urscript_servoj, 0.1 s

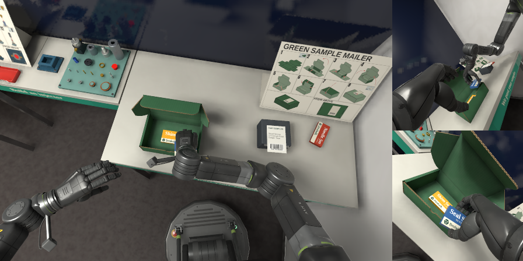R joints 51 2 -66 100 13 -104 70, 438 76 915, 0 -1 -100, 100 -2 0, 53, tips 15 12 124, 21 79 125, 4 80 126, -12 79 122, -27 80 109. L joints 49 103 -76 116 9 50 63, 317 304 1036, 28 -64 -72, -35 63 -70, 76, tips 14 -1 124, 21 -91 125, 3 -92 125, -12 -92 122, -27 -94 107. Torso joints 326. Base. Camera 217 48 1715, 33 -3 -94, -9 -100 0
servoj([0.8965, 0.0322, -1.1559, 1.7394, 0.2281, -1.8146, 1.2134]) # right
rq_move(115) # right
set_thumb([0.015, 0.012, 0.124]) # right
set_index([0.021, 0.079, 0.125]) # right
set_middle([0.004, 0.080, 0.126]) # right
set_ring([-0.012, 0.079, 0.122]) # right
set_little([-0.027, 0.080, 0.109]) # right
servoj([0.8479, 1.8019, -1.3193, 2.0236, 0.1610, 0.8688, 1.0936]) # left
rq_move(54) # left
set_thumb([0.014, -0.001, 0.124]) # left
set_index([0.021, -0.091, 0.125]) # left
set_middle([0.003, -0.092, 0.125]) # left
set_ring([-0.012, -0.092, 0.122]) # left
set_little([-0.027, -0.094, 0.107]) # left
set_torso([0.326])
set_base([0.000, 0.000, 0.0000])

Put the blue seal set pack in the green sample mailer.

servoj([0.9899, -0.0891, -1.2159, 1.4671, 0.2560, -1.7339, 1.3188]) # right
rq_move(155) # right
set_thumb([0.015, 0.027, 0.123]) # right
set_index([0.021, 0.071, 0.124]) # right
set_middle([0.004, 0.077, 0.125]) # right
set_ring([-0.012, 0.075, 0.121]) # right
servoj([0.8483, 1.8025, -1.3182, 2.0253, 0.1611, 0.8677, 1.0949]) # left
rq_move(53) # left
set_index([0.021, -0.092, 0.125]) # left
set_middle([0.004, -0.093, 0.125]) # left
set_base([0.000, 0.000, 0.0002])
